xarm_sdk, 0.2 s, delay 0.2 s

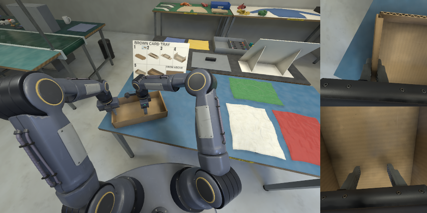R 521 33 15, 0 0 -100, 99 13 0, 60. L 494 227 30, 0 -1 -100, 14 -99 1, 9. Base. Camera 45 -10 626, 62 -8 -78, -13 -99 0
right.set_servo_cartesian([521.2, 32.8, 14.9, 179.9, 0.0, 97.8])
right.set_gripper_position(465)
left.set_servo_cartesian([494.4, 227.2, 30.3, 179.6, -0.1, 7.9])
left.set_gripper_position(72)
base.move(0.0, 0.0, 0.0)

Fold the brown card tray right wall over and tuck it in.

right.set_servo_cartesian([519.7, 32.3, 6.3, 180.0, 0.1, 97.8])
right.set_gripper_position(468)
left.set_servo_cartesian([493.9, 226.5, 16.3, 179.1, 0.0, 7.9])
left.set_gripper_position(32)
